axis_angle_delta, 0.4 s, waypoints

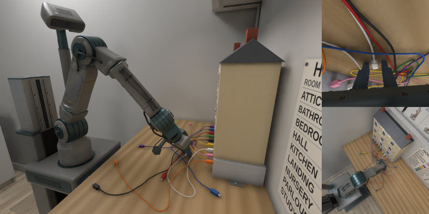R 583 88 898, 32 51 -80, -84 54 1, 23. Base. Camera 680 -521 1268, -31 91 -26, 95 32 -2

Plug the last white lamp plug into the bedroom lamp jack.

position: 0.0 0.0 0.0; gripper: 0.0
base: 0.0 0.0 0.0
